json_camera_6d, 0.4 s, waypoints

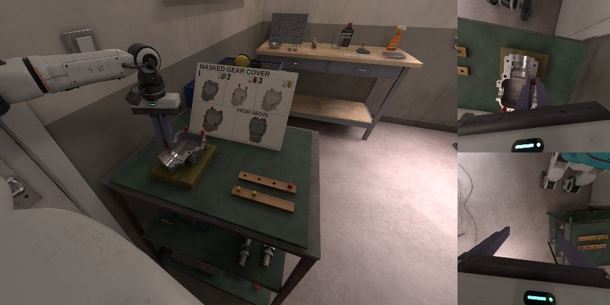R 404 115 153, 0 76 65, -83 -37 42, 128. L -205 -31 615, 0 76 65, -100 -2 3, 11. Base. Head 34 41. Camera 1359, 0 -76 -65
{"right": {"position": [0.404, 0.115, 0.153], "rotation": [-0.562, 0.539, -0.627, -0.827, -0.368, 0.425], "gripper": 0.128}, "left": {"position": [-0.205, -0.031, 0.615], "rotation": [-0.037, 0.652, -0.758, -0.999, -0.025, 0.027], "gripper": 0.011}, "base": [0.000, 0.000, 0.000], "head": [0.596, 0.711]}

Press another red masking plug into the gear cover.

{"right": {"position": [0.403, 0.114, 0.154], "rotation": [-0.562, 0.538, -0.628, -0.827, -0.367, 0.425], "gripper": 0.128}, "left": {"position": [-0.205, -0.026, 0.619], "rotation": [-0.037, 0.650, -0.759, -0.999, -0.023, 0.029], "gripper": 0.000}, "base": [0.000, 0.000, 0.000], "head": [0.596, 0.711]}
